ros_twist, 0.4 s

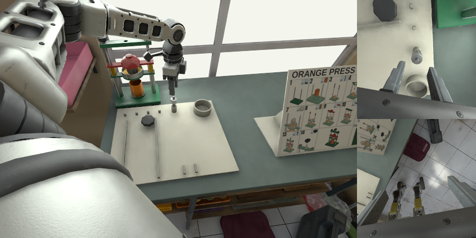R 505 -211 407, 0 0 -100, 0 -100 0, 110. L 482 414 137, 0 0 -100, 87 49 0, 42. Base. Head 41 48. Camera 99 52 540, 50 44 -74, 66 -75 0

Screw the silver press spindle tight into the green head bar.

right_twist: {linear: {x: 0.000, y: 0.000, z: 0.000}, angular: {x: 0.00, y: 0.00, z: 0.00}}
right_gripper: {position: 0.110}
left_twist: {linear: {x: 0.000, y: 0.000, z: -0.017}, angular: {x: 0.00, y: 0.00, z: 0.05}}
left_gripper: {position: 0.042}
cmd_vel: {linear: {x: 0.000, y: 0.000}, angular: {z: 0.000}}
head: {pan: 0.00, tilt: 0.00}
